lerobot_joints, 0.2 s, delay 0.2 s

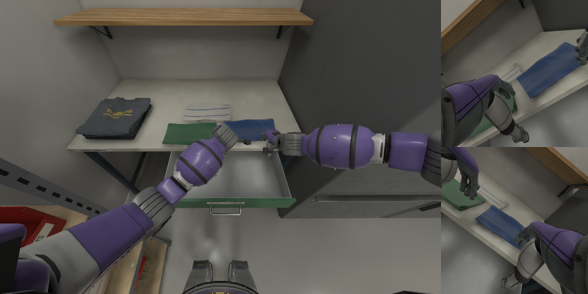R joints 77 49 -109 96 16 -41 88, 504 -209 890, 13 0 -99, 99 7 13, 78, tips 15 1 124, 21 93 125, 4 93 125, -13 94 122. L joints 36 0 -42 79 -13 -69 48, 527 -19 898, 14 1 -99, -99 -6 -14, 82, tips 15 2 125, 21 -95 126, 3 -95 125, -13 -95 122. Torso joints 540. Base. Head 0 52. Camera 78 0 1428, 62 0 -78, 0 -100 0
{"right_j1.pos": 77.4, "right_j2.pos": 49.2, "right_j3.pos": -108.8, "right_j4.pos": 95.8, "right_j5.pos": 15.8, "right_j6.pos": -41.2, "right_j7.pos": 87.8, "right_grip.pos": 81, "right_thumb_x.pos": 14.6, "right_thumb_y.pos": 0.5, "right_thumb_z.pos": 124.2, "right_index_x.pos": 21.3, "right_index_y.pos": 93.3, "right_index_z.pos": 125.4, "right_middle_x.pos": 3.6, "right_middle_y.pos": 93.0, "right_middle_z.pos": 125.3, "right_ring_x.pos": -12.9, "right_ring_y.pos": 93.8, "right_ring_z.pos": 122.1, "left_j1.pos": 36.4, "left_j2.pos": -0.1, "left_j3.pos": -42.0, "left_j4.pos": 78.6, "left_j5.pos": -13.3, "left_j6.pos": -69.3, "left_j7.pos": 48.4, "left_grip.pos": 85, "left_thumb_x.pos": 14.8, "left_thumb_y.pos": 1.8, "left_thumb_z.pos": 124.6, "left_index_x.pos": 21.2, "left_index_y.pos": -94.9, "left_index_z.pos": 125.7, "left_middle_x.pos": 3.5, "left_middle_y.pos": -94.8, "left_middle_z.pos": 125.3, "left_ring_x.pos": -13.0, "left_ring_y.pos": -95.4, "left_ring_z.pos": 121.9, "t1.pos": 539.8, "forward.pos": 0.0, "left.pos": 0.0, "turn_left.pos": 0.0, "pan.pos": 0.1, "tilt.pos": 51.6}

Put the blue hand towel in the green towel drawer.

{"right_j1.pos": 82.4, "right_j2.pos": 44.7, "right_j3.pos": -112.7, "right_j4.pos": 81.1, "right_j5.pos": 30.4, "right_j6.pos": -29.9, "right_j7.pos": 77.1, "right_grip.pos": 88, "right_thumb_x.pos": 14.6, "right_thumb_y.pos": -3.6, "right_thumb_z.pos": 124.2, "right_index_x.pos": 21.2, "right_index_y.pos": 96.6, "right_index_z.pos": 125.4, "right_middle_x.pos": 4.5, "right_middle_y.pos": 96.5, "right_middle_z.pos": 125.3, "right_ring_x.pos": -12.9, "right_ring_y.pos": 97.2, "right_ring_z.pos": 122.1, "left_j1.pos": 37.7, "left_j2.pos": -0.8, "left_j3.pos": -44.1, "left_j4.pos": 76.8, "left_j5.pos": -12.0, "left_j6.pos": -71.2, "left_j7.pos": 50.9, "left_grip.pos": 88, "left_thumb_x.pos": 14.9, "left_thumb_y.pos": 3.1, "left_thumb_z.pos": 124.6, "left_index_x.pos": 21.2, "left_index_y.pos": -96.5, "left_index_z.pos": 125.7, "left_middle_x.pos": 3.5, "left_middle_y.pos": -96.5, "left_middle_z.pos": 125.3, "left_ring_x.pos": -13.0, "left_ring_y.pos": -97.1, "left_ring_z.pos": 121.9, "t1.pos": 540.0, "forward.pos": 0.1, "left.pos": 0.0, "turn_left.pos": 0.0, "pan.pos": 0.1, "tilt.pos": 51.6}
